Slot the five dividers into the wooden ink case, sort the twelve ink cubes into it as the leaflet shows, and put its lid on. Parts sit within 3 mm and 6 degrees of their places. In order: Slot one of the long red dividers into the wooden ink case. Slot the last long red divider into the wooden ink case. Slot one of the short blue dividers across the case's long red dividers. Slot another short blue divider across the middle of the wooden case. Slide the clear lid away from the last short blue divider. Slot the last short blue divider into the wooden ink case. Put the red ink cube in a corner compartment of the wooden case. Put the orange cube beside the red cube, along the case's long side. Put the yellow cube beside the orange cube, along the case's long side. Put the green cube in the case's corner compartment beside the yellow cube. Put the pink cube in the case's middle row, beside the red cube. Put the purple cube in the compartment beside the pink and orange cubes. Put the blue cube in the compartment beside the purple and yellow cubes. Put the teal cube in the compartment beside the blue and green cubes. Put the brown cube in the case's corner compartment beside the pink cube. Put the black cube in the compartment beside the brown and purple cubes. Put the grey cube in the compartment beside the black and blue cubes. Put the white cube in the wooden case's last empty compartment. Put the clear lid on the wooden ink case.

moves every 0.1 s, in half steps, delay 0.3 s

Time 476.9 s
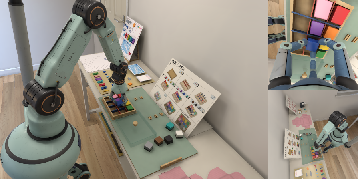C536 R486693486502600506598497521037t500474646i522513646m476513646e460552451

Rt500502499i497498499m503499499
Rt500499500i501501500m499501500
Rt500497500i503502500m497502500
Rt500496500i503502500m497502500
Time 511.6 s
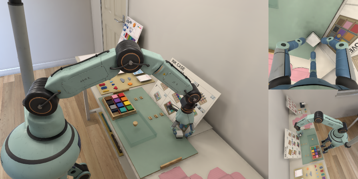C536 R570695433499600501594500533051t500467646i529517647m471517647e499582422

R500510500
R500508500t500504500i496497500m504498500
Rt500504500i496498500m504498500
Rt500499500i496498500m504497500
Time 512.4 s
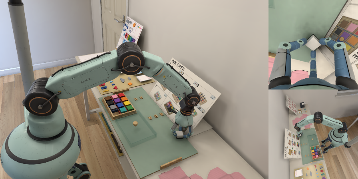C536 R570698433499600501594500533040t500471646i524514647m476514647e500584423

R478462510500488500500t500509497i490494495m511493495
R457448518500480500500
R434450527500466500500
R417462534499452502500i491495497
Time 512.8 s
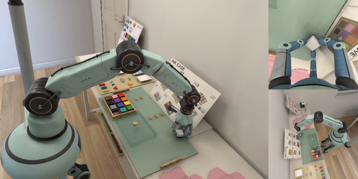C536 R568694434500600501593500537037t500472646i522513646m477513646e498580423

R412478537499444502500t500509497i492495497m510494496
R409490537499438502500
R408496539500432503500
R406500540500432503500
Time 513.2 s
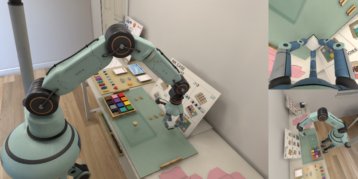C536 R554686440500600500580500560037t500472646i521513646m477513646e490568425

R406500540502432501500
R408500539500434500500
R408500539499434502500
R408500539499432502500
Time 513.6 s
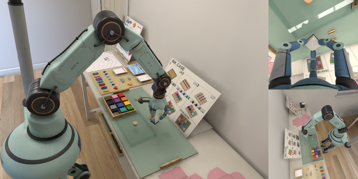C536 R532685449500600500535500594037t500472646i521513646m477513646e478556430

R408500539500432503500
R408502539502434501500
R408502539502436501500
R409500537499442502500
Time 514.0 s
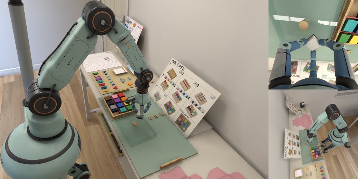C536 R512685458500600500484500599037t500472646i521513646m477513646e468549435

R408500539499452502500
R412504537502464501500
R432516529502476501500m509492496
R457526518502488501500
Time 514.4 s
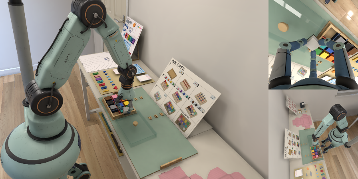C536 R491685466500600499444501583037t500472646i521513646m478513646e459545439

R478520510t500509497i496496498m506491497
hold
hold
hold
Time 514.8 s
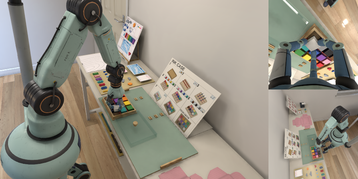C536 R481689471500600500434500575034t500472646i519512645m479513645e457546444

R498502496508482497500
R494506492518464492500
R494508492518466492500
R497512495t500510496i497497499m506491496
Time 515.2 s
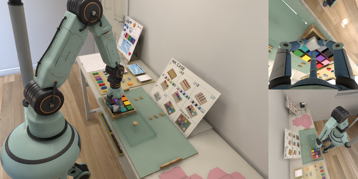C536 R480689471500600502431499572034t500472646i519512645m479513646e457546443

R501516498501496498500
R502520501
R500518500
R500514500
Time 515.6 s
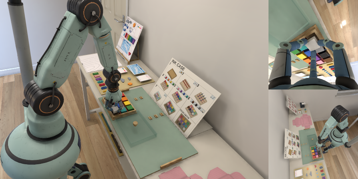C536 R480692470503599510421497561034t500473646i519512645m479513646e458546442

R500508500t500505498i499498499m504494498
Rt500501500i500499500m500499500
Rt500498500i502501500m498501500
Rt500497500i503502500m497502500
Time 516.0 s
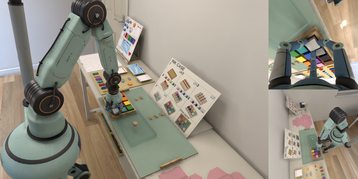C536 R480695470504599510421497561034t500472646i519512645m479513646e460548444

hold
hold
Rt500501500
hold
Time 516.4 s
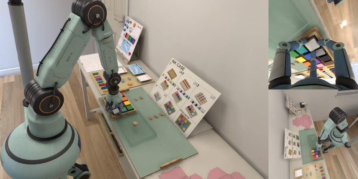C536 R480695470504599510421497561040t500469646i521513645m476515646e461549444

hold
R500498500
R500494500
R500490500t500499500i503502500m498501500
R503482497t500504501i500499502m502498501
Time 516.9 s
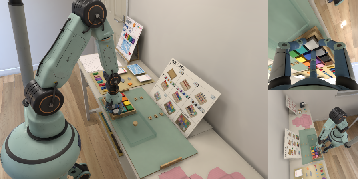C536 R480695470504599510421497561040t500470646i522514645m476515646e460548444

R508470494
R524462479497500500500i498498501
R549460456493500502500t500502499i497498499m503498499
R570468439492500503500t500501500i499499500m502499500
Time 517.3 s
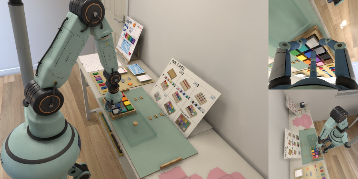C536 R480692469504599510421497561041t500471647i523514646m475515646e459547443

R579484431492500503500t500501500m501499500
R583496429492500503500
R582500428492500503500
R571508437490500502500
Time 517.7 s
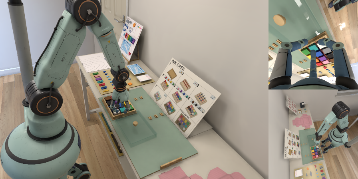C536 R494684457501600506421498561034t500475647i521512647m478513646e459543433

R548520457
R527524478
hold
hold
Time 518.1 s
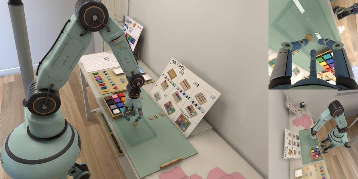C536 R508686444499600501421499561034t500475647i522512647m478512647e468547428

R498500499
hold
R493494508t500496500i504503500m496502500
R477482523500502500500
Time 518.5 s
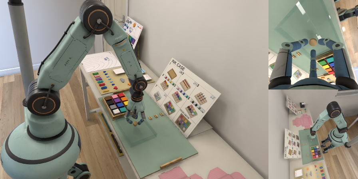C536 R509688443499600500421499561034t500475647i522512647m478512647e469548428

R455478546499506502500
R427486572499510502500
R411500590500514500500
R406514596500514500500
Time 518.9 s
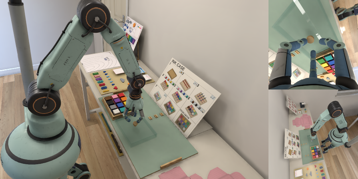C536 R506685446500600500421500562041t500472647i524514647m475514647e467547429

R418526582502512501500
R444542555502510501500
R471542530
R489524512
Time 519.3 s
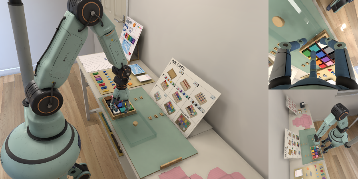C536 R485687467500600499428501570043t500471647i525515647m474514647e458545441

R497506503
R498500499502500501500
R500500500
hold
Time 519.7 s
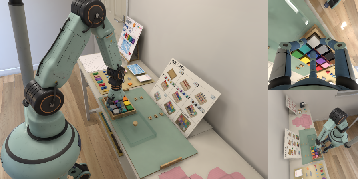C536 R482692471499600499430500571043t500471647i525515647m474514647e460549446

R500504500
R499510502
R499514502
R500512500
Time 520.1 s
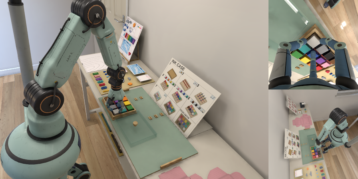C536 R482693471499600500430500571043t500471647i525515647m474514647e460549446

R500508500
hold
hold
Rt500505500i495497500
